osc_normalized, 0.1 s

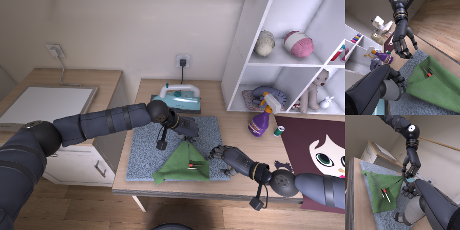R 388 -174 840, 28 34 -90, 65 63 44, 51, tips 15 14 124, 21 80 125, 4 80 125, -13 81 122, -28 83 109. L 478 -58 871, 18 -1 -98, 3 100 0, 0, tips 16 -47 121, 21 -55 125, 4 -55 124, -13 -52 122, -28 -54 109. Base. Head 0 50. Camera 127 0 1448, 64 0 -77, 0 -100 0

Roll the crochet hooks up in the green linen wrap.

[0.000, 0.000, 0.000, 0.000, 0.000, 0.000, -0.07, 0.000, 0.000, 0.000, 0.000, 0.000, 0.000, 0.000, 0.000, 0.000, 0.000, 0.000, 0.000, 0.000, 0.000, 0.000, 0.044, 0.001, -0.024, 0.000, -0.005, 0.000, 1.00, 0.000, 0.000, 0.000, 0.000, 0.000, 0.000, 0.000, 0.000, 0.000, 0.000, 0.000, 0.000, 0.000, 0.000, 0.000, 0.000, 0.000, 0.000, 0.000, 0.000]
